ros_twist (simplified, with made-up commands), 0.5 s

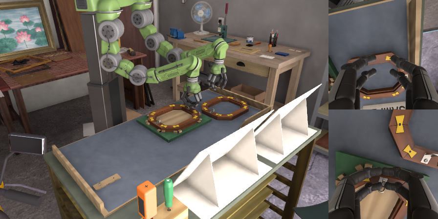R 503 -106 937, 0 0 -100, 98 -21 0, 0, tips 19 -8 130, 18 5 130, -18 10 131, -18 -10 131. L 608 102 985, 0 -1 -100, 67 75 0, 32, tips 19 24 146, 18 -24 147, -18 -24 147, -18 24 147. Base. Camera 835 -1450 1633, -31 83 -46, 94 34 -2

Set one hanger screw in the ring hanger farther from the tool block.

right_twist: {linear: {x: 0.000, y: -0.004, z: 0.004}, angular: {x: 0.00, y: 0.00, z: 0.00}}
right_gripper: {position: 0.000}
right_thumb: {thumb_x: 0.000, thumb_y: 0.000, thumb_z: 0.000}
right_index: {index_x: 0.000, index_y: 0.000, index_z: 0.000}
right_middle: {middle_x: 0.000, middle_y: 0.000, middle_z: 0.000}
right_ring: {ring_x: 0.000, ring_y: 0.000, ring_z: 0.000}
left_twist: {linear: {x: 0.001, y: 0.000, z: -0.001}, angular: {x: 0.00, y: 0.00, z: 0.00}}
left_gripper: {position: 0.032}
left_thumb: {thumb_x: 0.000, thumb_y: 0.000, thumb_z: 0.000}
left_index: {index_x: 0.000, index_y: 0.000, index_z: 0.000}
left_middle: {middle_x: 0.000, middle_y: 0.000, middle_z: 0.000}
left_ring: {ring_x: 0.000, ring_y: 0.000, ring_z: 0.000}
cmd_vel: {linear: {x: 0.000, y: 0.000}, angular: {z: 0.000}}
